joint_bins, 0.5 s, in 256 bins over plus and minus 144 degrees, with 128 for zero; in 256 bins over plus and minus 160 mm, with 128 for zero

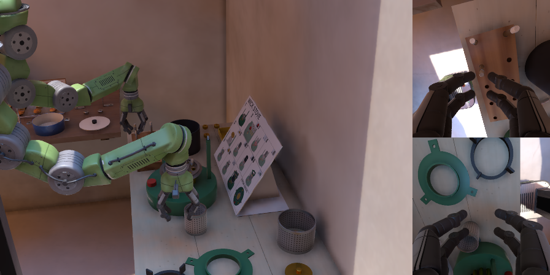R joints 3 8 35 69 121 146 -55, 541 -222 159, 0 -1 -100, -99 13 0, 46, tips 18 -31 147, 18 31 147, -18 31 146, -18 -31 146. L joints 37 -11 64 43 140 118 -89, 427 456 102, 0 0 -100, 98 -22 0, 21, tips 18 18 147, 18 -18 146, -18 -19 146, -18 18 146. Torso joints 809. Base. Camera 458 -1354 1034, 13 87 -48, 99 -16 -2

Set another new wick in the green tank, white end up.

128 128 128 128 128 128 128 93 128 128 128 128 128 128 128 128 128 128 128 128 128 129 126 128 129 126 129 8 128 122 128 128 133 128 128 134 128 128 123 128 128 128 128 128
